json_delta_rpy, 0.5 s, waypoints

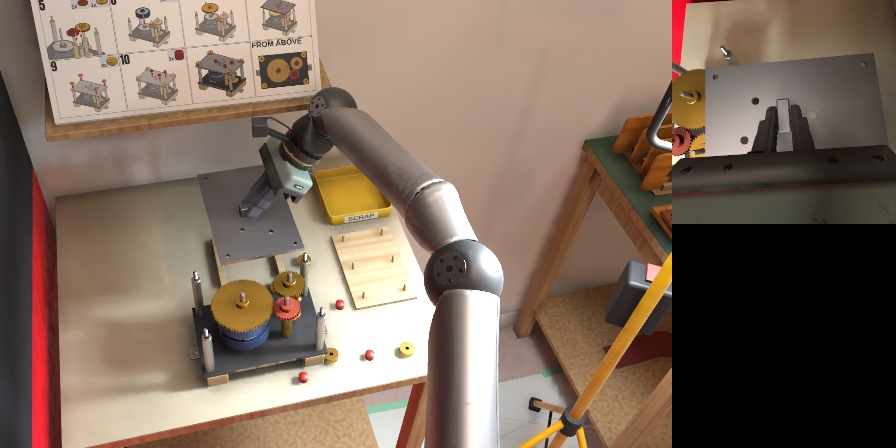R 709 -139 190, 17 57 -80, 96 -28 0, 14. Base. Camera -40 268 1100, 52 -41 -74, -56 -82 6

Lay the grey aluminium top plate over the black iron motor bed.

{"arm": {"position": {"x": -65.9, "y": 31.4, "z": 4.2}, "rotation": {"roll": -0.6, "pitch": 0.4, "yaw": 42.0}, "grip": 0.00}, "base": {"forward": 0.0, "left": -0.1, "turn_left": 0.0}}
